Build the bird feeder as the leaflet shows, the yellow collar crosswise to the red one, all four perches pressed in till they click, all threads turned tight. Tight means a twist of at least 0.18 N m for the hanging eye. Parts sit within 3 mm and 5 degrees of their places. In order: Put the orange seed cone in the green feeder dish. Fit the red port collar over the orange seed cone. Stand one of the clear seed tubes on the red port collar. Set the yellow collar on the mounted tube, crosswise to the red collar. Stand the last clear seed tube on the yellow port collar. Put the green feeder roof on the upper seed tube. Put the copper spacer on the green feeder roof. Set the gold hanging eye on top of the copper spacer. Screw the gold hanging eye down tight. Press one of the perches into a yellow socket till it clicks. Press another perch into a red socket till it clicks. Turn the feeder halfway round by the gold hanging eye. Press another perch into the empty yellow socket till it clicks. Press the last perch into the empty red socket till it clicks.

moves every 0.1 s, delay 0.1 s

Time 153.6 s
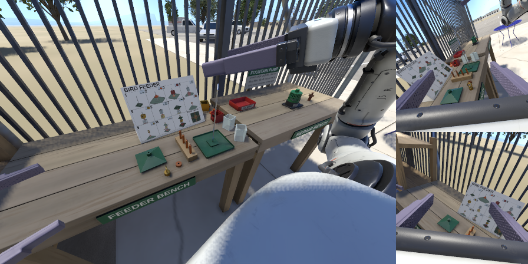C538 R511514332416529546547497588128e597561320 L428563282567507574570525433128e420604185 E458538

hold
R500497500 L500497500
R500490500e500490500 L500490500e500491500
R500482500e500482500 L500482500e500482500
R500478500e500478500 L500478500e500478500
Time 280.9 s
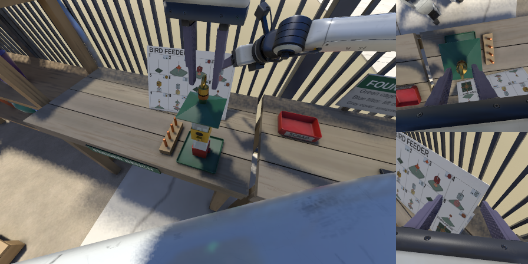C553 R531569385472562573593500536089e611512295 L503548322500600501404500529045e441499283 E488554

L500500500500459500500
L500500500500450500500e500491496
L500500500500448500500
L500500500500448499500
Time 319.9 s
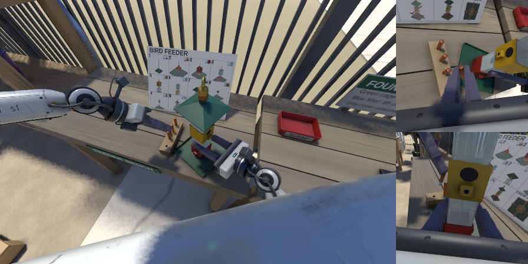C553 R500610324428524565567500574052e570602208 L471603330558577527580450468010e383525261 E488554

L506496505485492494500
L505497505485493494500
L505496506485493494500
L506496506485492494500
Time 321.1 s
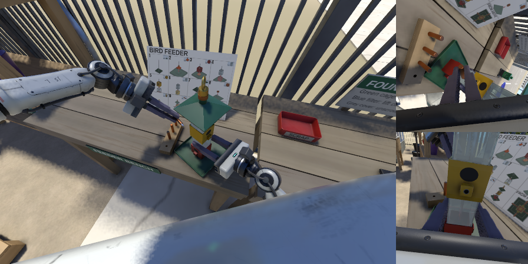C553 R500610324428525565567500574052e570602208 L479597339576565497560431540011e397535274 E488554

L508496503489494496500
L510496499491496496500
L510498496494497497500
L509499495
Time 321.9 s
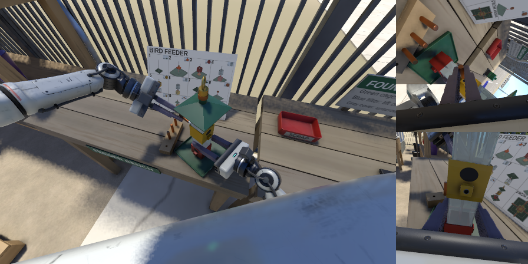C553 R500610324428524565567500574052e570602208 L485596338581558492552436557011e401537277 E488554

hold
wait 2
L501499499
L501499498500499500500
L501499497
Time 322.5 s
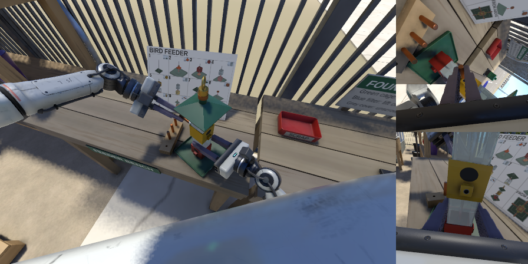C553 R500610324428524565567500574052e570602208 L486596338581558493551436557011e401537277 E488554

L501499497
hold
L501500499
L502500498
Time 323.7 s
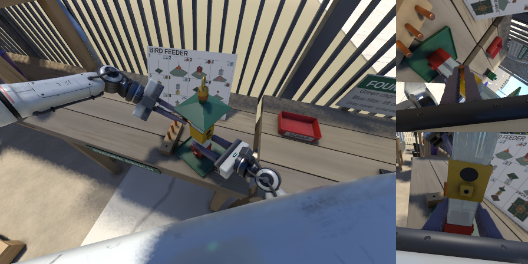C553 R500610324428524565567500574052e570602208 L489596334581559494551436557011e399536275 E488554

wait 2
L502499498
L504499496
L506499494
L508500492
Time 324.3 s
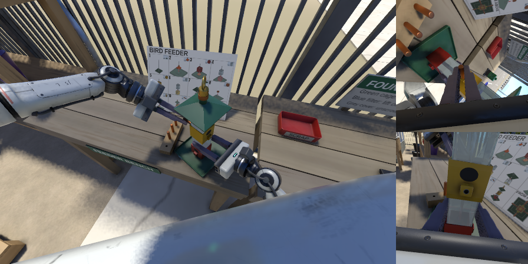C553 R500610324428525565567500574052e571602208 L490595334581559494551436557011e398536275 E488554

L509500491
R498499501 L510500490499501499500
L512500489
L513501487
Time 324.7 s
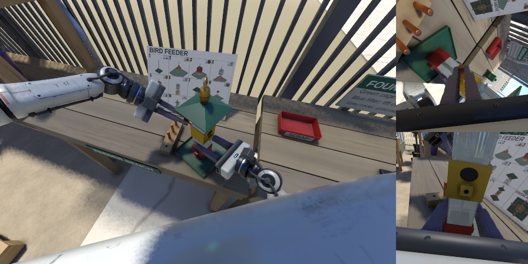C553 R501610323428524565567500574052e572601207 L491595333580559496551435557011e398535275 E488554

L512501488
hold
hold
L505503495
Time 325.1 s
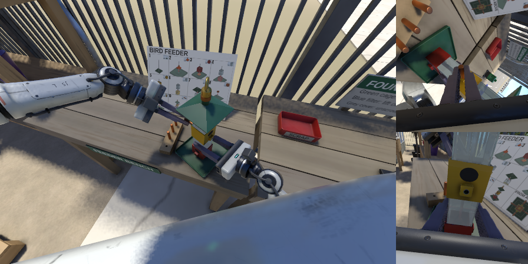C553 R502610323428524565567500574052e572601207 L491595333580560497550435557011e397534274 E488554

L499504501498503499521
L499503501
L500502500
hold
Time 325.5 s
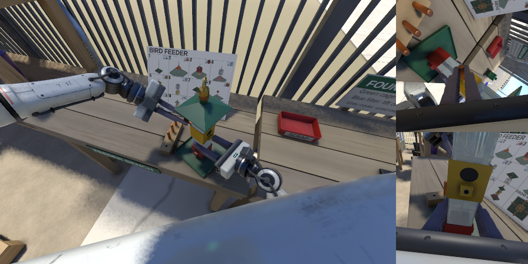C553 R501610323428525565567500574052e571602208 L490596333581559494551436557011e398536275 E488554

hold
hold
hold
hold
L496499502
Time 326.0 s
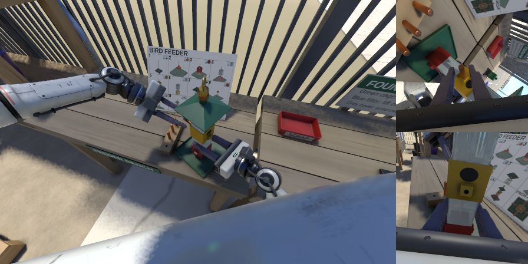C553 R500610324428525565567500574052e570602208 L491596333581559494551436557032e399536275 E488554

L492497504
L486494506501499500500
L481492506502499501500
L476491504504500502500
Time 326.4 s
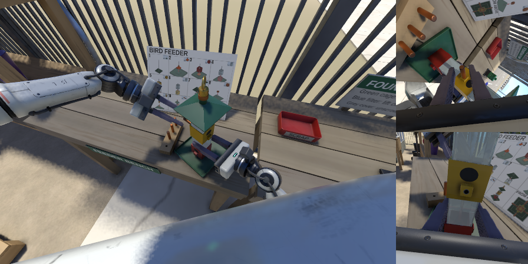C553 R500610324428525565567500574052e570602208 L486594335580559495551435557032e398536275 E488554

L474490501507500504500
L475491497510500507500
L478493494513500510500
L483496493513501511500
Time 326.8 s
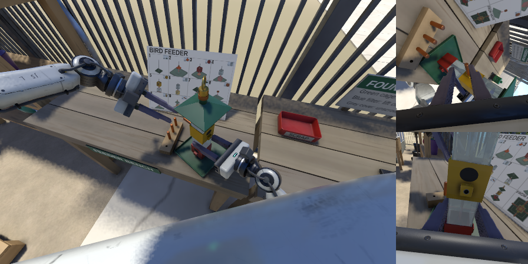C553 R500610324428525565567500574052e571602208 L476590335575566503557433549032e391531269 E488554

L487498494513501512500
L489502496513501513500
L491503497513501513500
L493505497513502514500
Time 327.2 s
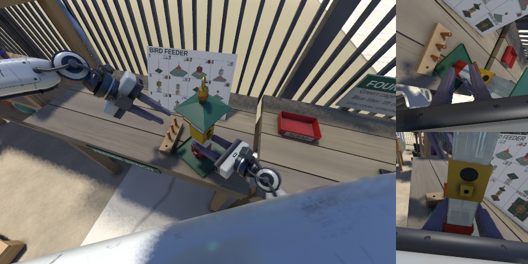C553 R500610324428524565567500574052e571602208 L470590332562577516570437535032e385521263 E488554

L494506497512502514500
L495507497512502514500e510470499
L496508496512502514500e514468501
L497508495512502514500e514477503
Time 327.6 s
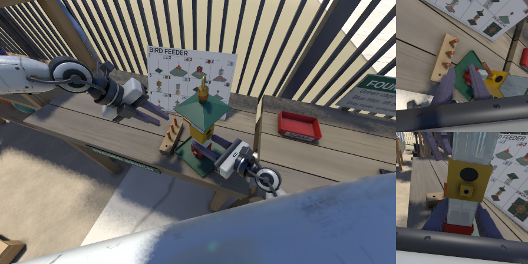C553 R500610324428524565567500574052e570602208 L468593331547584528581446523032e387510261 E488554

L498510495511502515500e510489505
L498511495511502515500e507501508
L499511495512503515500e505510510
L500510495512503514500
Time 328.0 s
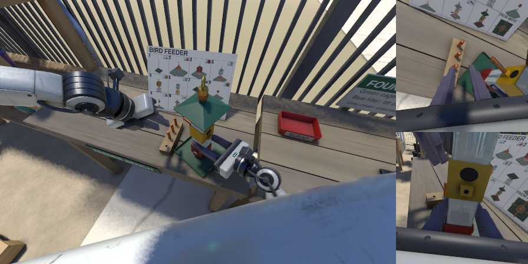C553 R500610324428524565567500574052e570602208 L467598329527586543593465511032e392504263 E488554

L500511494512503514500
L500512494512503514500
L501512493511503514500
L502510493510502512500
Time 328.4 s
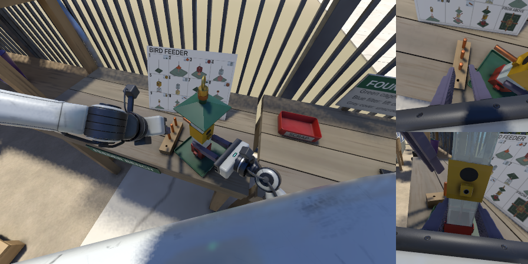C553 R500610324428524565567500574052e570602208 L467603326511582557599485502032e396508269 E488554

L502508494508502510500
L501506496506502507500
L501503497504501504500e511502507
L500501498
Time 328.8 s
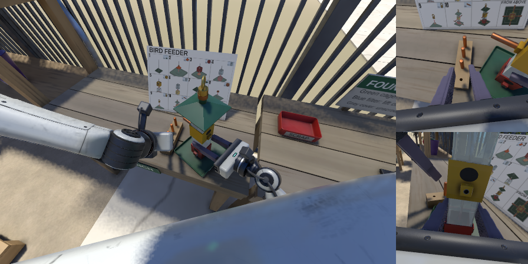C553 R500610324428524565567500574052e570602208 L468606324503576565600498498032e403512276 E488554

L500500500500500501500
hold
hold
L500502502
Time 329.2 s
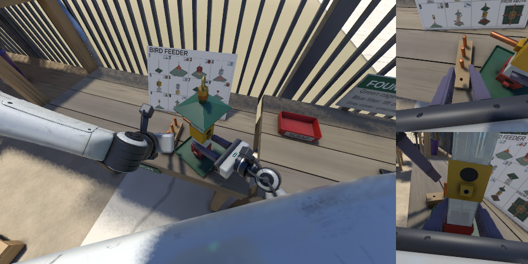C553 R500610324428524565567500574052e570602208 L468606323502576566600500498032e405512277 E488554

L499505504
L500509507
L500512510
L501515512
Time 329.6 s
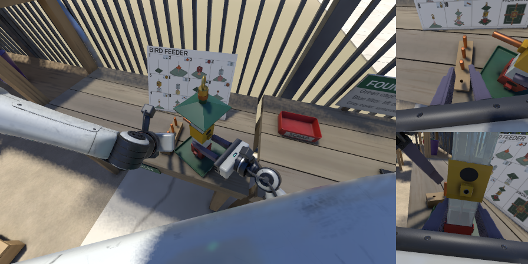C553 R500610324428524565567500574052e570602208 L468608325502575566600500498032e406514278 E488554

L501516514
L500515513e507509505
L500512510e506506504
L500507507e502505502
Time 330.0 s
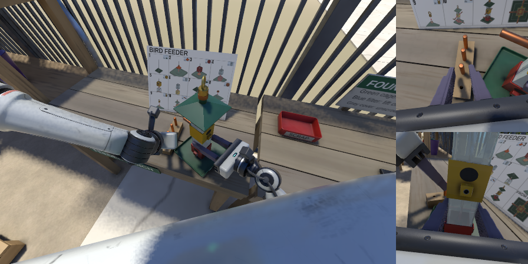C553 R500610324428524565567500574052e570602208 L468616332501576565600500498032e408518280 E488554

L500504504
L500502502
hold
hold
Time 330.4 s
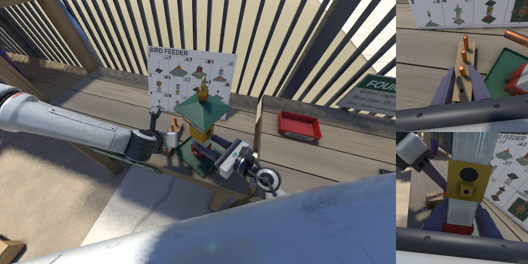C553 R500610324428524565567500574052e570602208 L468618333502576565600500498032e408520280 E488554

L500500499500500500468
hold
hold
hold
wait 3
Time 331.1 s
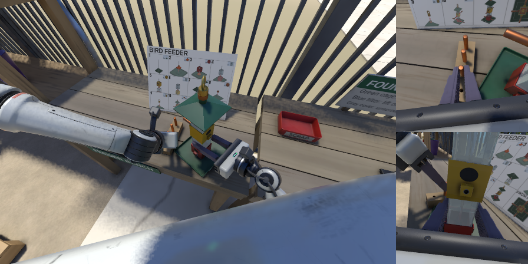C553 R500610324428524565567500574052e570602208 L468618333502576565600500498011e408520280 E488554

hold
L500497500
L501495500
L501492499
L501489497499499500500
L500487495497498498500
